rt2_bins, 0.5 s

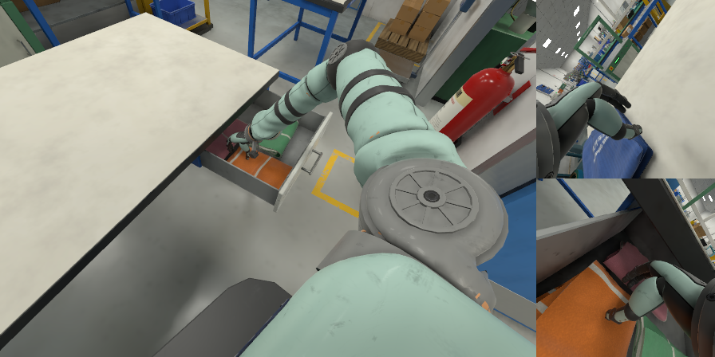R 541 -384 682, -2 -5 -100, 95 32 -4, 55, tips 13 5 105, 18 73 106, 3 73 106. L 483 332 1002, 17 0 -99, -99 0 -17, 35, tips 13 -15 105, 17 -63 106, 3 -63 106. Base. Head -43 49. Camera 141 -54 1307, 34 -45 -83, -67 -73 12

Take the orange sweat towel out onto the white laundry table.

0 128 128 118 117 147 127 78 128 128 128 128 128 128 128 129 128 128 128 128 128 128 128 143 128 128 128 128 128 128 128 128 128 128 128 128 128 128
